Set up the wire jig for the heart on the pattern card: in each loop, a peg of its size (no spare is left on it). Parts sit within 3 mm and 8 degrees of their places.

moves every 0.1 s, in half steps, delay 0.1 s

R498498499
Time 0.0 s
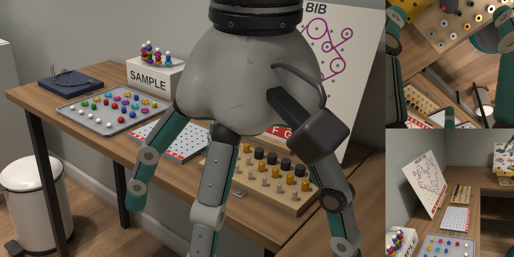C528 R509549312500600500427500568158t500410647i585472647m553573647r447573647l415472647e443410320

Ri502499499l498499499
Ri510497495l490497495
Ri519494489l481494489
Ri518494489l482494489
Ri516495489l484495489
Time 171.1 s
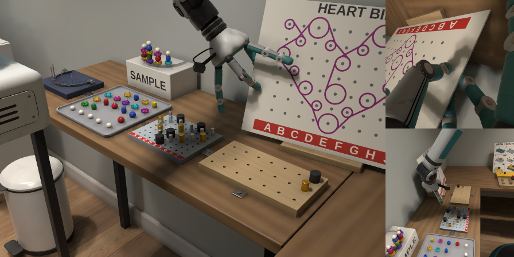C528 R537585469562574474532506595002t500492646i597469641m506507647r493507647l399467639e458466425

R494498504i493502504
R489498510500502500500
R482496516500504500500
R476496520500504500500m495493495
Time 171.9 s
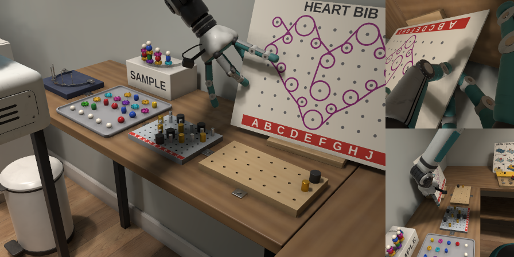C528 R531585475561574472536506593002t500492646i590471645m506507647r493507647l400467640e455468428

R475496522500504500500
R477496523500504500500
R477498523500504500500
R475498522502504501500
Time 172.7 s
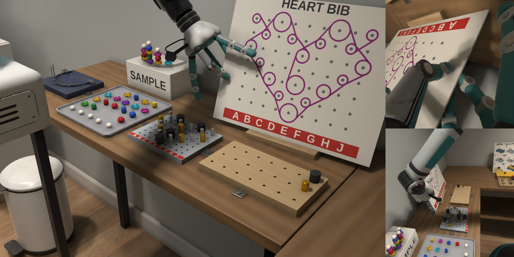C528 R520585486559574467542507591002t500491646i589471645m506507647r493507647l400467640e450474434

R478496521501504498500
R476496520
R476498520500504500500
R479498517
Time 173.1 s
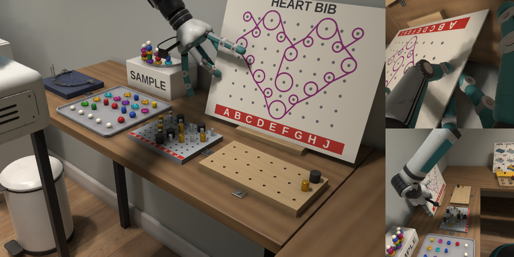C528 R515585491558574466544506589002t500491646i589471645m506507647r493507647l400467640e447477437

R485496513502502501500
R490496507
hold
hold
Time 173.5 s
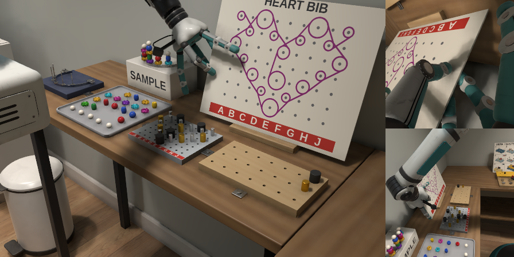C528 R512585494558574465546506589002t500491646i589471645m506507647r493507647l400467640e446479438

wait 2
Rt500502499m498496498r503497498
Rt500499500m499500500r499500500
Rm500501500
Rr499501500
Rt500499499m500501499
Rt500499500m501501500r500501500
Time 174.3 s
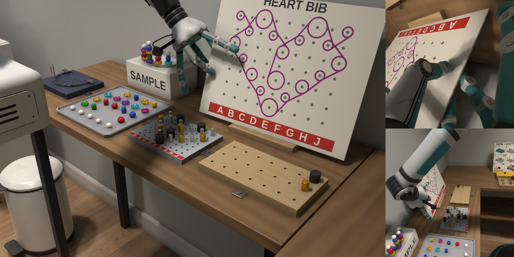C528 R512585494558574465546506589006t500489646i589471645m507508647r492508648l400467640e446479438

Rt500495500i502500499m503504500r498504500l499500499
Rt500492500i512496493m504507499r496507499l494498495
Rt500489500i516495490m506509499r495509499l495498496
Ri516495489l488496490
Ri512496491
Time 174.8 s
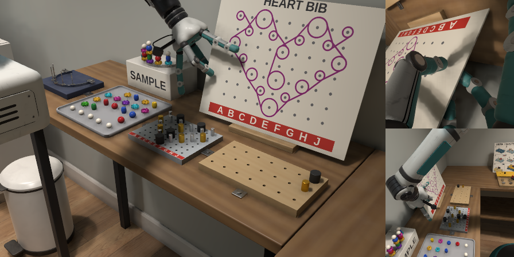C528 R512585494558574465546506589023t500480646i602467638m511515646r488515646l399467639e446479438

Ri508497493l492498494
R498496499i505498496
R497492503l496499497
R492486509i504499496l496499496
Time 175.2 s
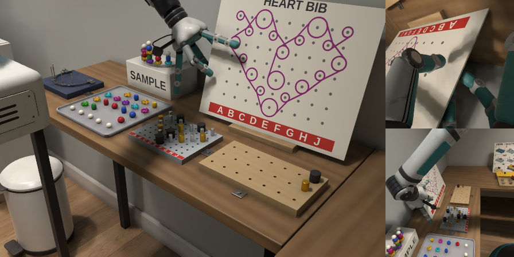C528 R512584495558574465546506589029t500477646i610464632m514518646r487518647l391464633e446479438

R486482516i503499497
R483478519l497499497
R483476519i503499497l497499498
R484476521
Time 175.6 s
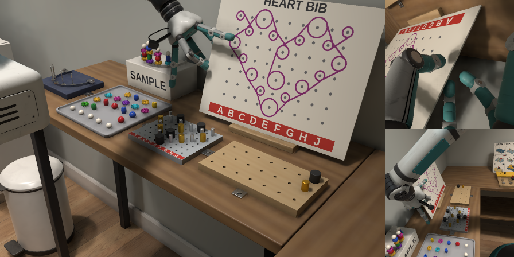C528 R509581499558574465546506589029t500477646i611464631m514518646r487518647l390464632e444479439

R482476521
R479478513
R474478500
R467480481
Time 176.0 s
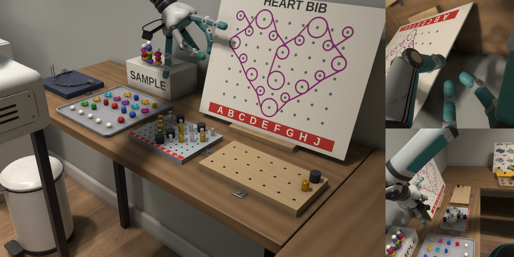C528 R505576503558574465546506589029t500477646i612464630m514518646r487518647l388464630e441479440

R458484462
R452486450
R451486448
R451486448
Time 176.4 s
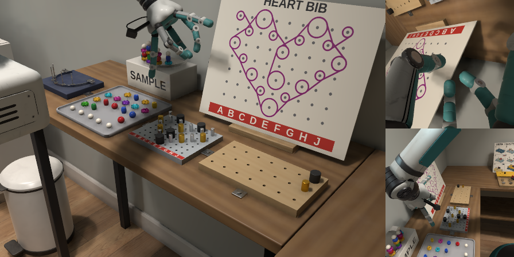C528 R495573495558574466546506589029t500477646i612464630m514518646r487518647l388464629e437469436

R451486448
R459488454
R469490467
R483494479
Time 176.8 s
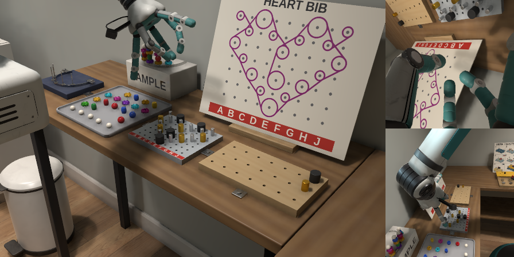C528 R485571485558574466545506589029t500477646i612464630m514518646r487518647l388464629e432458431

hold
hold
hold
hold
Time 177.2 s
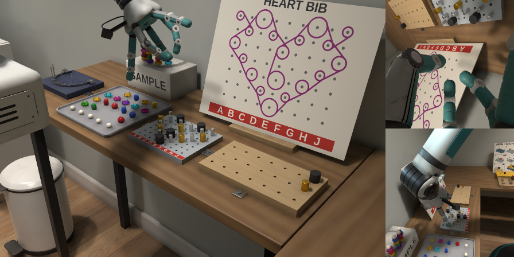C528 R484570483558574465546506589029t500477646i612464630m514518646r487518647l388464629e431457430

hold
hold
hold
hold
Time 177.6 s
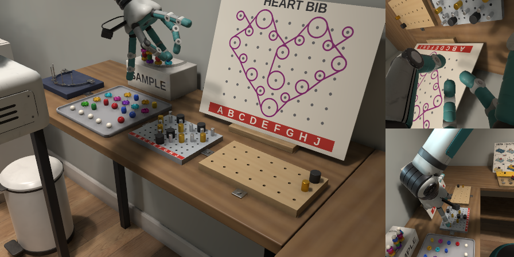C528 R484570483558574465546506589029t500477646i612464630m514518646r487518647l388464629e431457430

hold
hold
hold
hold
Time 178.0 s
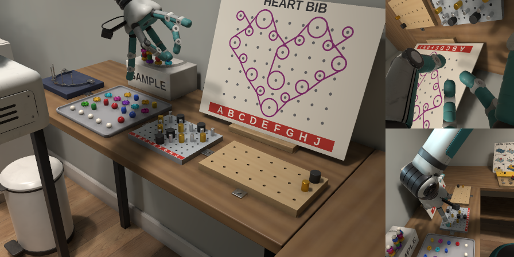C528 R484570483558574465546506589029t500477646i612464630m514518646r487518647l388464629e431457430

done
